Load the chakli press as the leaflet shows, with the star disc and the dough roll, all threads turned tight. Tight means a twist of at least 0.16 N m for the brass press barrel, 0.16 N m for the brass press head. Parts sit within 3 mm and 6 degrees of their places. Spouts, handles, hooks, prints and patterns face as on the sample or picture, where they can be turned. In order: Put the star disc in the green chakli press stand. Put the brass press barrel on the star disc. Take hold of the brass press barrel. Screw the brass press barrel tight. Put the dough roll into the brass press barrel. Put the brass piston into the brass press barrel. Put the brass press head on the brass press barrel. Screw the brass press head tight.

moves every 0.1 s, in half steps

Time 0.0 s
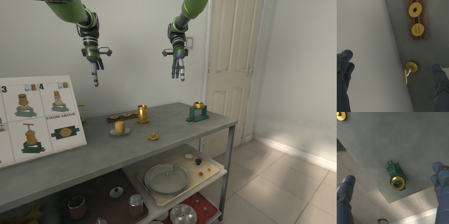C517 R515515452500600500479500598126t500425646i512574647m488574647e533429391 L413512449490588547518548414126t500575645i512426647m488426647e433450352

R503496493 L502498498
hold
hold
hold
hold
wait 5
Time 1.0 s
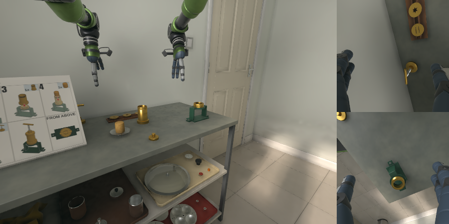C517 R515515452500600500479500598126t500425646i512574647m488574647e533428391 L413512449490588547518548414126t500575645i512426647m488426647e433449352

B501497500
B502488500
R503496493 B504476500
B506465500
B508455500
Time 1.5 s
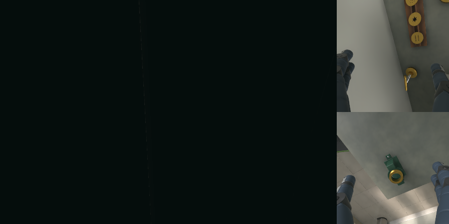C517 R525515456501600500479500598126t500425646i512574647m488574647e541428395 L423512453491588547518548414126t500575645i512426647m488426647e442449356

B510448500
B511442500
B511440500
B511440500
B510442500
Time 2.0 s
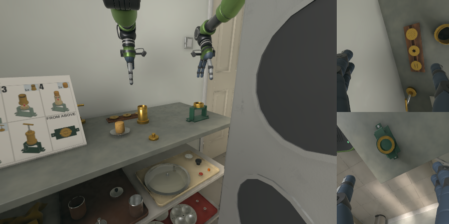C517 R556515469500600500479500598126t500425646i512574647m488574647e570428407 L454512466490588547518548414126t500575645i512426647m488426647e471449368

B510446500
B508453500
B507462499
B505472499
B503483500
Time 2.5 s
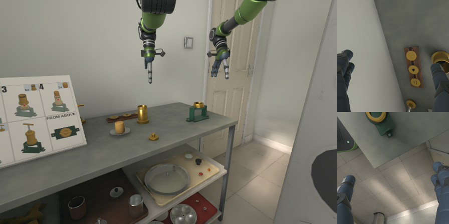C517 R577515478500600500480500598126t500425646i512574647m488574647e593428416 L475512474490588547518548414126t500575645i512426647m488426647e493449377

hold
hold
hold
L499498496
hold
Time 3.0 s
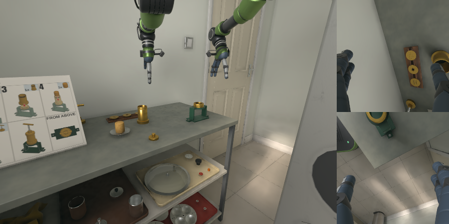C517 R575515477500600500479500598126t500425646i512574647m488574647e594428416 L473512473490588547518548414126t500575645i512426647m488426647e494450377

hold
R534516498505506503500 L489496504505484503500t500494500i500506500m500506500 B500500500
R558534497509512504500 L467494508511466506500t500488500i500512500m500512500
R588552492515518503500 L443492509516448509500t500488500i500512500m500512500
R608560488519522503500 L432492507518436509500t500489500i500511500m500511500
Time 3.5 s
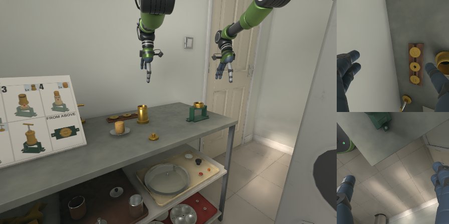C517 R585521478498600505486495599126t500425646i512574647m488574647e599435412 L468511475479585549531553421108t500563646i512438647m488438647e494450377

R628566478521526502500 L423492502520424508500t500489500i500511500m500511500
R643568469523528502500 L420492497522416506500t500489500i500511500m500511500
R650564453525530501500 L415492490523406504500t500489500i500511500m500511500
R653558437527532501500 L415492481526400499500t500489499i500511498m500511498
R650546419528534499500 L418494473528392497500t500489494i500511493m500511493
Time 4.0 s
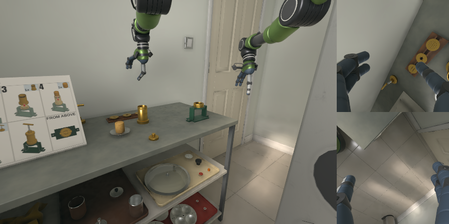C517 R613534471499598521506479598126t500425646i512574647m488574647e614455394 L451510474449577538567564461074t500547645i512455646m488455646e491450376

R643534404528534497500 L420496466529388492500t500488489i500512488m500512488
R631520394526532497500 L429500460530384488500t500490488i500509490m500509490
R617510386526532495500 L439504457531384482500t500493499i500504500m500504500
R602498385524530496500 L451508456532382478500t500499497i500502497m500502497
R587490388521528494500 L462512458532382474500t500497499i500503499m500503499
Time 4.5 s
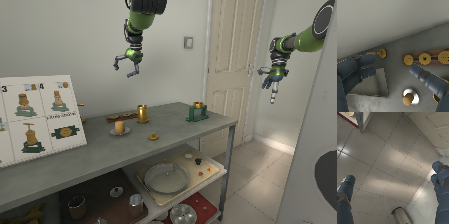C517 R638537451507593537526463589126t500425646i512574647m488574647e621470365 L438511466438578507575557533051t500535636i512466636m488466636e488451374

R569484400517524495500 L475516464533384469500t500488494i500509496m500509496
R553482413515520495500 L486516470534388465500t500500496i500500496m500500496
R534484441509514496500 L496516478534392463500t500499499i500500499m500500499
L503516485533398461500t500505498i500497497m500497497
L509512496533404459500t500502498
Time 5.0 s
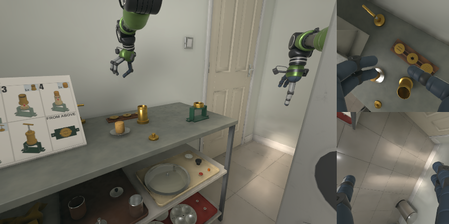C517 R647534438514589543534455582126t500425646i512574647m488574647e618474347 L436515461462591487538528588046t500532631i512469632m488469632e484451373

L511510504533410459500
L512506512531418460500
L513502516531426462500
L511498516528436466500
L509496517525448471500
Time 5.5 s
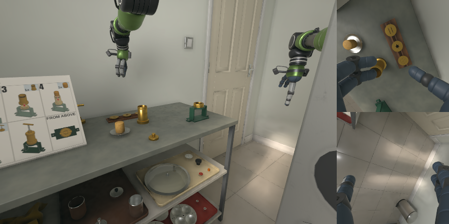C517 R647534438514589543534455582126t500425646i512574647m488574647e618474346 L439516464492600495491504600048t500533630i512468631m488468631e482452371

L507496513516466479500
hold
L502498502503492495500
hold
hold
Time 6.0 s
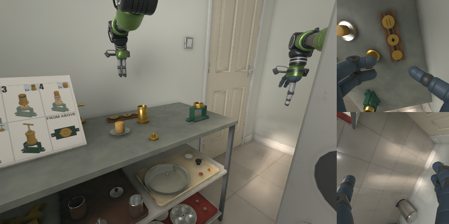C517 R647534438514589543534455583126t500425646i512574647m488574647e618474346 L440516465499600500480500598048t500533630i512468631m488468631e481452370

hold
hold
hold
R501500496 L501498496
L501498494
R501498496
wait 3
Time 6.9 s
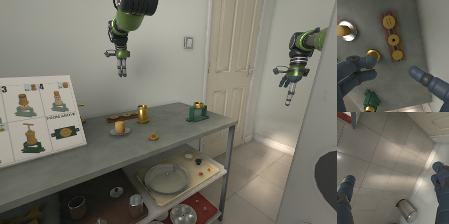C517 R647534438514589543534455583126t500425646i512574647m488574647e618474346 L440516465499600500480500598048t500533630i512468631m488468631e481452369

R502500498
R502506498e500506502 L502504498e499502504
R502516498e500516502 L502514498e499514504
R500530498e500532502 L502528498e499528504
R500544498e500544502 L500544498e499542504
R500558498e500552502 L500558498e499548504
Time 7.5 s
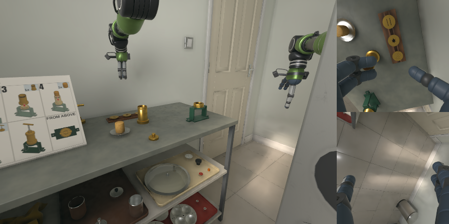C517 R647538438514589543534455582126t500425646i512574647m488574647e618478346 L440520465499600500480500598048t500533630i512468631m488468631e481456370

R500566498e500556502 L500564498e497552505
R500564498e500556502 L500562498e499554504
R500558500e500558502 L502558498e499554504
R502556500e500558502 L502556498e498554502
R502556498e500558502 L502556498e498554502
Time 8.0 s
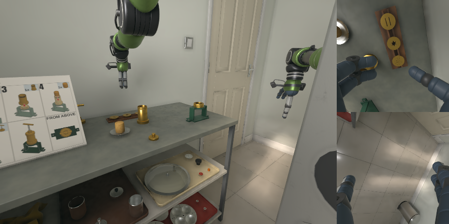C517 R647551438514589543534455582126t500425646i512574647m488574647e618489346 L440532465499600500480500598048t500533630i512468631m488468631e481467370

R502556498e500558502 L502556498e499554504
R500556498e500558502 L500556498e499554504
R500556498e500558502 L500556498e498554502
R500556498e500558502 L500554498e498554502
R500556498e500558502 L502556498e498554502
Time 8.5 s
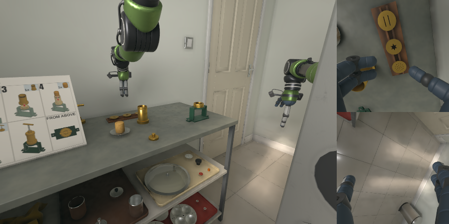C517 R647562438514589543534455582126t500425646i512574647m488574647e618500346 L440544465499600500480500598048t500533630i512468631m488468631e481478370

R500556498e500558502 L502556498e498554502
R502554500e500558502 L502554498e498554502
R502556500e500558502 L502554498e498554502
R502552500e500558502 L500552498e498554502
R500546498e500558502 L500546498e498556502
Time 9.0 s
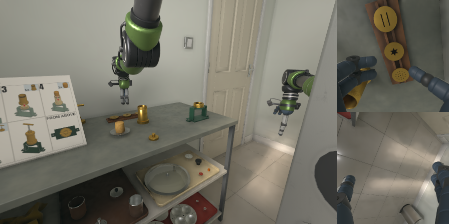C517 R647573438514589543534455582126t500425646i512574647m488574647e618511346 L440555465499600500480500598048t500533630i512468631m488468631e481490370

R500534498e500548500 L500532498e498546502
L500518498
hold
hold
hold
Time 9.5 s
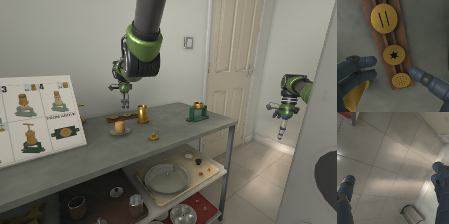C517 R647578438514589543534455582126t500425646i512574647m488574647e618517346 L440559465499600500480500598048t500533630i512468631m488468631e481496370

L502500498
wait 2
L502516500
L502534500
L502552502502500498500
L502560500
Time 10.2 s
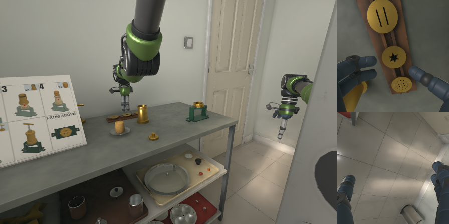C517 R647578438514589543534455582126t500425646i512574647m488574647e618517346 L440565465500600500480500598048t500533630i512468631m488468631e481495370

L500556500
L500544498500500500500
L500528498
L502516498t500496500i500504500m500504500
Li500505500m500505500
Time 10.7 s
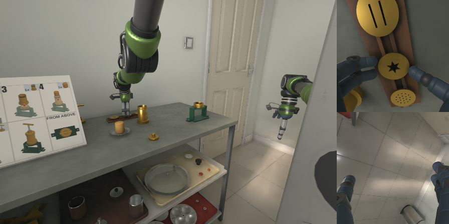C517 R647578438514589543534455582126t500425646i512574647m488574647e618517346 L440572465500600500480500598044t500531630i512470631m488470631e480493373

L502502498t500495500i500505500m500505500
Lt500500499i500505500m500505500
Lt500499500i500501500m500501500
Lt500497499i500502499m500502499
Lt500494498i500502499m500502499
Lt500495498
Li500503499m500503499
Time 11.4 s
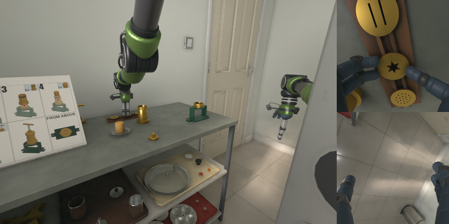C517 R647578438514589543534455582126t500425646i512574647m488574647e618517346 L440572465500600500480500598037t500527628i512473631m488473631e480493373

hold
hold
R500496498 L500496498
R500484498e500486502 L500486498e499482504
R500468498e500468502 L500468498e499464504
R502448500e500452502 L500446498e498450502
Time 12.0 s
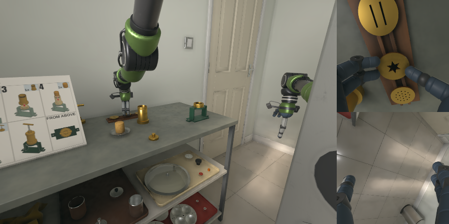C517 R647575438514589543534455583126t500425646i512574647m488574647e618516346 L440570466500600500480500598036t500527628i512473631m488473631e480491373

R502434498e500444502 L502430498e500446500
R502434498e500442502 L501432496e500444500
R500436498e500442502 L502434498e500442502
R500440498e500444502 L502438498e498440502
R500442500e500444502 L500440498e499440504
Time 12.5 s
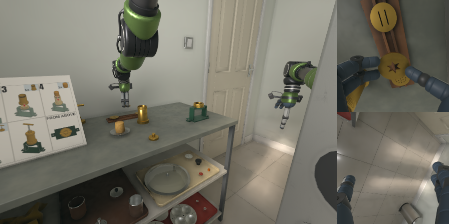C517 R647562438514589543534455582126t500425646i512574647m488574647e618505346 L440557465500600500480500598036t500527628i512473631m488474631e480481372

R500444498e500444502 L500442498e499440504
R502446498e500444502 L502444498e499440504
R502454498e500444502 L502452498e497438507
R502468498e500454502 L502466498e498446509
hold
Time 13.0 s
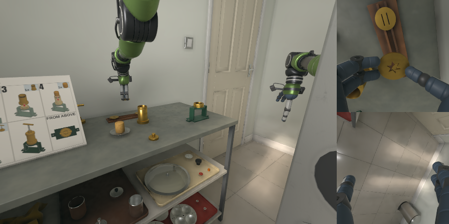C517 R647554438514589543534455583126t500425646i512574647m488574647e618494346 L440548465500600500480500598036t500527628i512473631m488474631e480470372

hold
L500496498
hold
hold
L504476497
R500498498 L513456495500502500500
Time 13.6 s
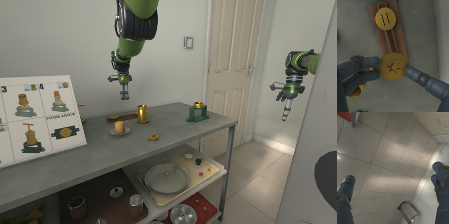C517 R647553438514589543534455582126t500425646i512574647m488574647e618493346 L440546465500600500480500598036t500527628i512473631m488474631e480468373

L544442496500510500500
L582444493500520500500
L621458491500532500500
L644478489500538500500
L659492488500542500500
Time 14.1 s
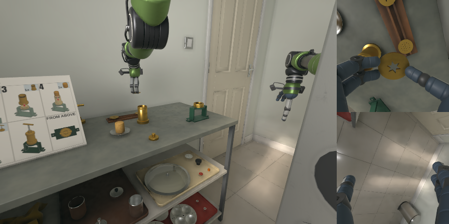C517 R647553438514589543534455582126t500425646i512574647m488574647e618493346 L459538465500600500497500600036t500527628i512473631m488474631e488476366

L664498487500544500500
L666502487500544500500
L666502487500544498500
L666502487500546498500
L667502489500546498500
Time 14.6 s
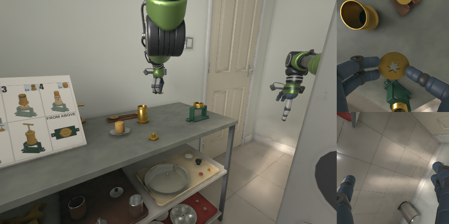C517 R647553438514589543534455583126t500425646i512574647m488574647e618493346 L492539463500600500527500596036t500527628i512473631m488474631e499481361

L666502487500546498500
L664502487500544500500
L664502487500544500500
L663502488500546500500
L655502489500546498500
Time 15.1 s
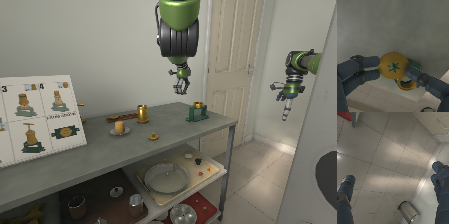C517 R647553438514589543534455583126t500425646i512574647m488574647e618493346 L525540461499600500555501584036t500527628i512473631m488474631e509482360

L641500490500542498500
L612500491500534498500
L584500492500524498500
L550498495502514498500t500497499
hold
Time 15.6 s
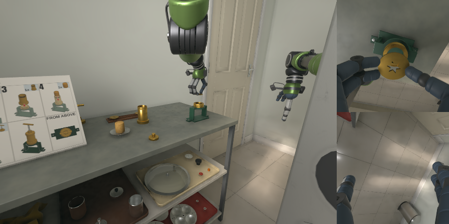C517 R647553438514589543534455583126t500425646i512574647m488574647e618493346 L544540461499600500570500571036t500527628i512473631m488474631e516480363

hold
hold
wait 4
L496498499
hold
hold
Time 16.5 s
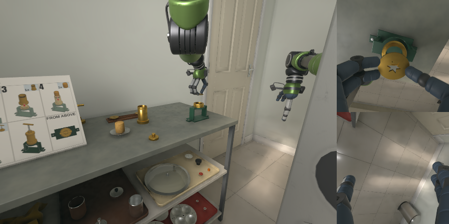C517 R647553438514589543534455583126t500425646i512574647m488574647e618493346 L544540461500600500570500571036t500527628i512473631m488474631e516480363

hold
hold
L502514498
L504530497
L504546497
L502550498
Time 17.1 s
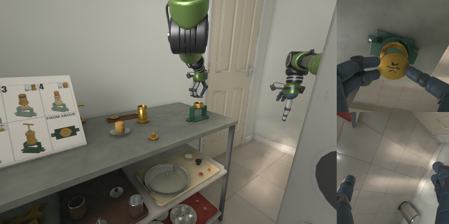C517 R647553438514589543534455582126t500425646i512574647m488574647e618493346 L545545461500600500570500571036t500527628i512473631m488474631e516479363

L500544498
L500534498
L498526498
L497522496i500502500m500502500
Lt500499500i500501500m500501500
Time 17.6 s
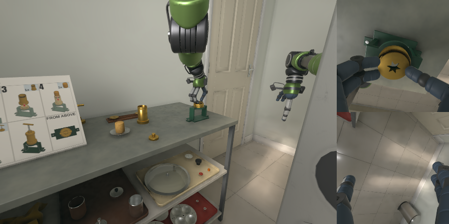C517 R647553438514589543534455583126t500425646i512574647m488574647e618493346 L545552461500600500570500571036t500527628i512473631m488473631e517479364

Lt500501500i500499500m500499500
L500500498t500503500i500498500m500498500
Lt500504500i500496500m500496500
Lt500504501i500496500m500496500
hold
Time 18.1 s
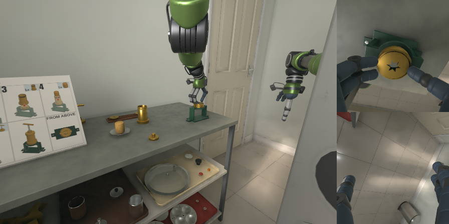C517 R647553438514589543534455583126t500425646i512574647m488574647e618493346 L545552461500600500570500571045t500531629i512469631m488470631e517478365

Lt500502501
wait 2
L498496498
L500486498
L500472498
L500464498
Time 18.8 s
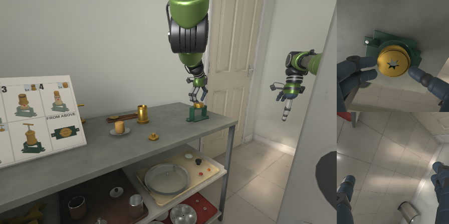C517 R647553438514589543534455583126t500425646i512574647m488574647e618493346 L545550461500600500570500571046t500532630i512469631m488469631e517479364

L497464496
L497474496
L497484496
hold
hold
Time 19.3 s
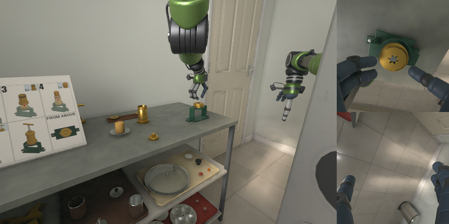C517 R647553438514589543534455583126t500425646i512574647m488574647e618493346 L545546461500600500570500571046t500532630i512469631m488469631e516479363

hold
Lt500501500m500499500
Lt500506505i500495505m500494505
Lt500519514i500482514m500481514
Lt500533516i500467516m500467516
Lt500532511i500465510m500465510
hold
